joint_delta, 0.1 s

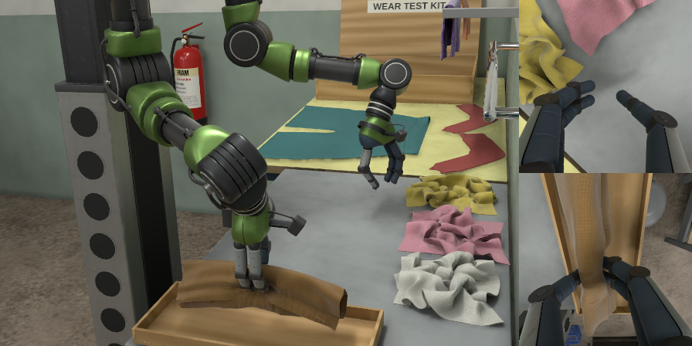R joints 40 -10 95 31 -111 52, 314 -347 895, 0 0 -100, 4 -100 0, 4, tips 0 -27 144, 12 -5 144, -12 -5 144. L joints 8 -1 83 27 -104 41, 431 217 877, 14 1 -99, -65 -76 -10, 29, tips 0 24 146, 12 -22 146, -12 -22 147. Torso joints 824. Base. Camera 628 -1185 1405, -32 89 -34, 95 32 -5

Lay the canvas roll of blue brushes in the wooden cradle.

R500501486500513498496t500502500i500498499m500498500 L500500500500500500501i500499500m500500500 B500500500
